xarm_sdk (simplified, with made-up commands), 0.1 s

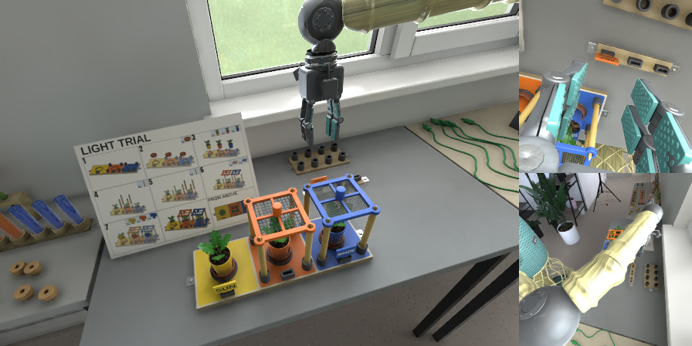R 809 -205 187, -13 6 -99, -46 -89 1, 48. Base. Camera 491 210 517, 61 -44 -66, -64 -77 -8
arm.set_servo_cartesian([808.7, -205.4, 186.7, 179.6, 8.4, -27.2])
arm.set_gripper_position(366)
base.move(0.0, 0.0, 0.0)

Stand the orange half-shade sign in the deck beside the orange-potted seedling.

arm.set_servo_cartesian([821.8, -213.3, 142.3, 179.8, 8.0, -25.7])
base.move(-0.1, 0.0, 0.0)
